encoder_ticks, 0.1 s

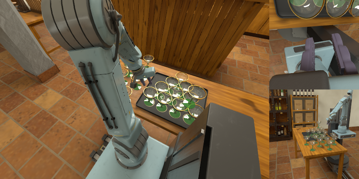R joints 2 13 -66 135 -31 50 2, 140 -301 232, -38 -13 -92, -86 -32 40, 27. Torso joints 462. Base. Camera -23 117 706, 31 -57 -76, -88 -48 0
2072,2193,1299,3579,1696,2620,2072,27,462,0,0,2048

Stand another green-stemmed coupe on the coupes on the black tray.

2061,2245,1360,3567,1766,2615,2098,27,462,0,0,2048
